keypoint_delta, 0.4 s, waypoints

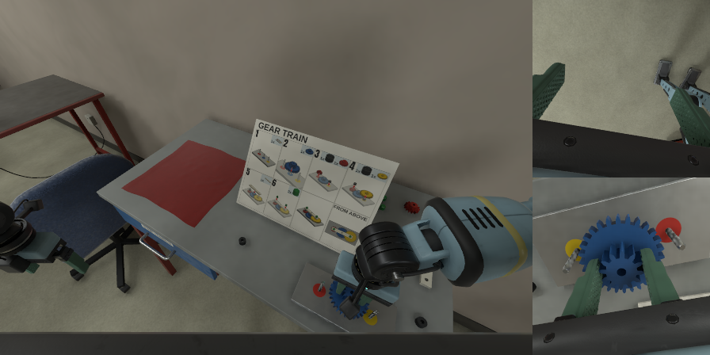R 193 541 169, 0 100 0, -88 0 48, 40. L -493 520 219, 0 100 -1, 100 0 0, 110. Base. Head 0 45. Camera 1430, 0 71 71, 100 0 0

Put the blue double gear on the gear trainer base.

R499511500491499505509499495 L500500500 B500500500
